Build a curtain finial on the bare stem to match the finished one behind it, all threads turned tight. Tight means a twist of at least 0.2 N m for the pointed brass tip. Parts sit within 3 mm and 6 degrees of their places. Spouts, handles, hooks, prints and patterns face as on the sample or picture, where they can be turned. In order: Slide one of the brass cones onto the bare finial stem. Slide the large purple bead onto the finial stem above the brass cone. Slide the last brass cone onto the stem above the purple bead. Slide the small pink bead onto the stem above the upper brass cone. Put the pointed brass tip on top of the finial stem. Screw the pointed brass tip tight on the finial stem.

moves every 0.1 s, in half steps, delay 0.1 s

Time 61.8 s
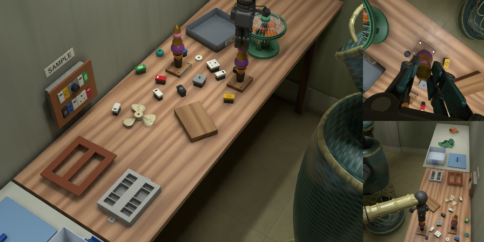C547 R548797623500600500468500405026e668727620

R499500498500582500500
R499500498500598500500
R499500498500602500500
R499500498500604500500
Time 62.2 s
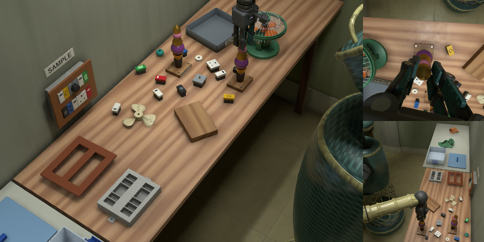C547 R548797623500600500419500441026e668726620

R499500498500604500500
R499500498500604500500
R499500498501602502500
R499500498501602502500
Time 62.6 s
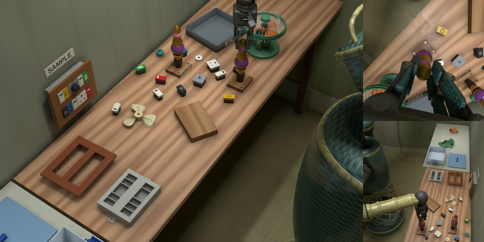C547 R548797623500600500401500517026e667723619

R499500498501602502500
R501500497501602502500e503494497
R501500497501602502500
R501500497501604502500
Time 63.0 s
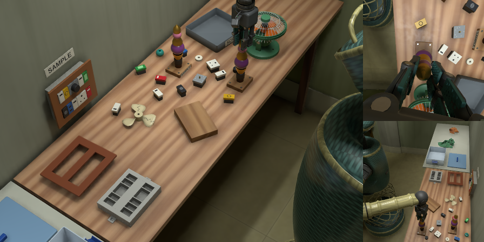C547 R548797623501600500442501581026e667720618

R501500497501604502500
R501500497500602500500
R501500497500602500500
R501500497500602500500
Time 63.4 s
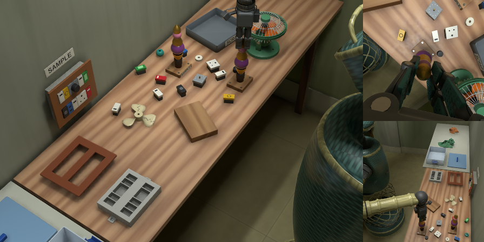C547 R548797623500600500517500598026e666716617

R501500497500604500500
R501500497500604500500
R501500497500602500500e494480492
R501500497500602500500
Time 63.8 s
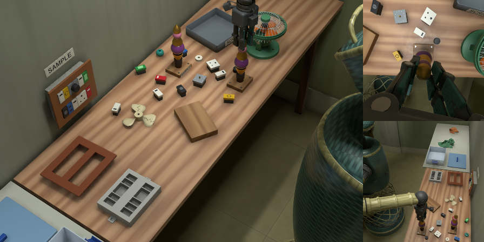C547 R548797623500600500582500557026e665710614

R501500497500602500500
R500500496500602500500
R500500496500604500500
R500500496500602500500
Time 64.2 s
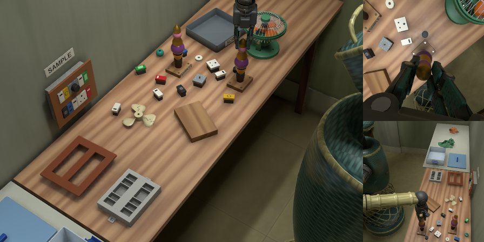C547 R548797623500600500598500481026e663705612

R499500498500602500500e489468485
R499500498500604500500
R499500498500606500500
R499500498500584500500
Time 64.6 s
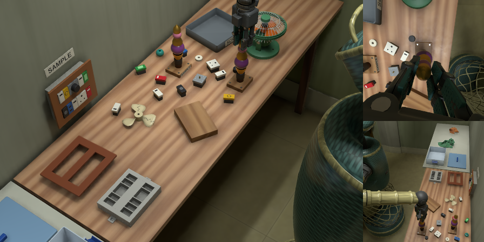C547 R548797623500600500556500417026e660697608

R499500498500540500500
hold
hold
R499500498500500500511
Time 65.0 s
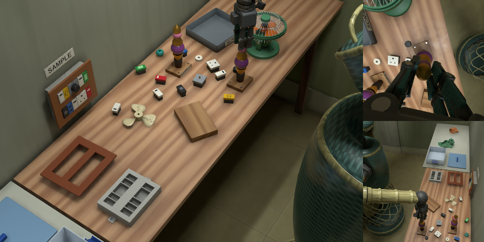C547 R548797623500600500530500405026e658692605

hold
hold
hold
R499498498500492500500
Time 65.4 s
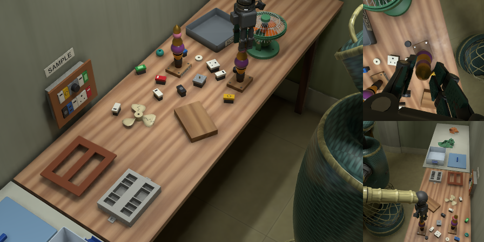C547 R548797623500600500530500405037e658692605

R499498498500454500500
R499500498500412500500
R500502500500398500500
R500500500500396500500
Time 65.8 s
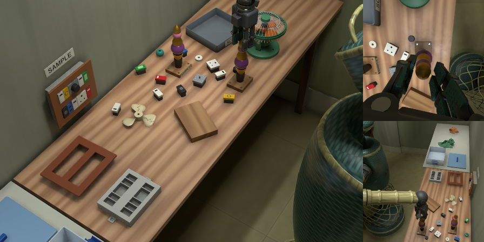C547 R548797622500600500569500427037e660696608

R499498498500396500500e518542521
R499500498500398500500
R500500500500398500500
R500500500500398500500
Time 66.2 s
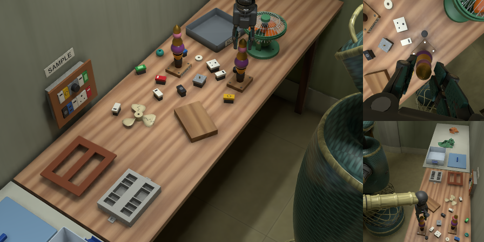C547 R548797622500600500600500498037e663705612

R499500498500398500500
R499498498500398500500
R499500498500396500500
R500500500500396500500
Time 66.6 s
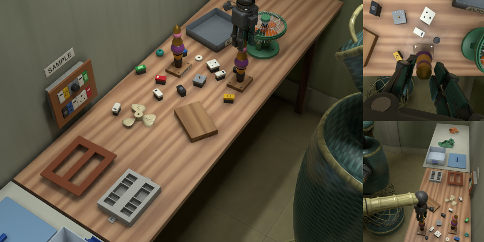C547 R548797622500600500572500570037e665711615

R500500500500398500500
R499498498500398500500
R501500497500396500500
R499500498500396500500
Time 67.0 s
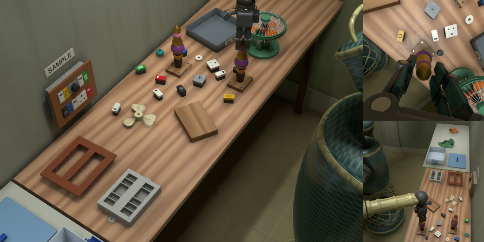C547 R548797622500600500501500600037e666716617

R499500498500398500500
R499498498500398500500
R500500500500398500500
R500498500500398500500e503522507
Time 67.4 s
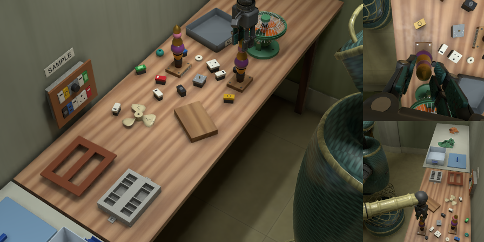C547 R548797622500600500430500571037e667720618

R499500498500396500500
R499500498502396499500
R499498498502398499500
R499500498500398500500
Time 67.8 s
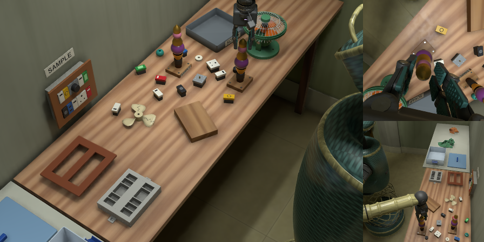C547 R548797622500600500400500500037e668724619

R500500500500398500500
R500500500499398498500
R499498498499396498500
R499498498500398500500
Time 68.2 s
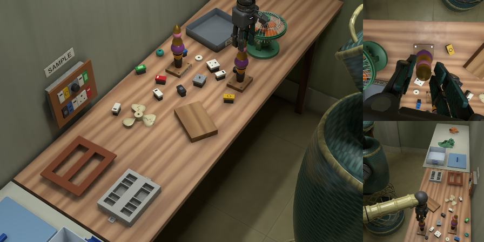C547 R548797623500600500430500429037e668726620

R499500498500422500500
R499500498500462500500
hold
hold
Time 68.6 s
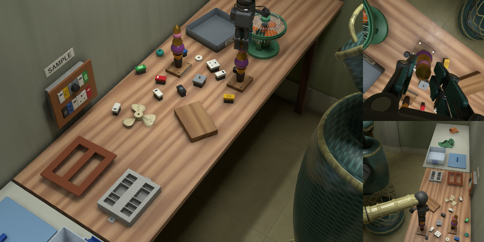C547 R548797622500600499469500405037e668728621

hold
R500498500500500500480
hold
hold
R499500498
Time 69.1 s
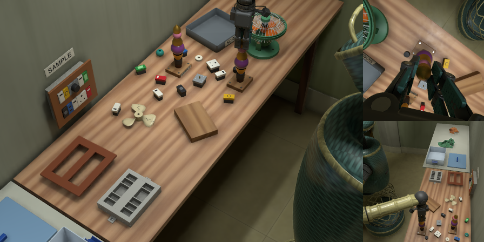C547 R548797623500600499469500405026e668728621

R499500498502524499500
R499500498500566500500
R499500498500594500500e502498499
R499500498500602500500
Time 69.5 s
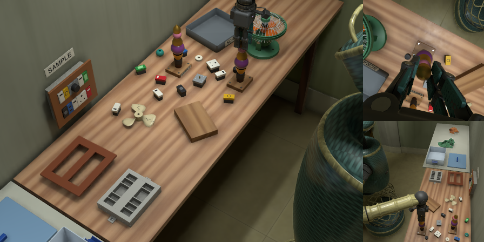C547 R548797623500600500448500415026e668727620

R499500498500602500500
R499500498500604500500
R499500498500604500500
R499500498500602500500
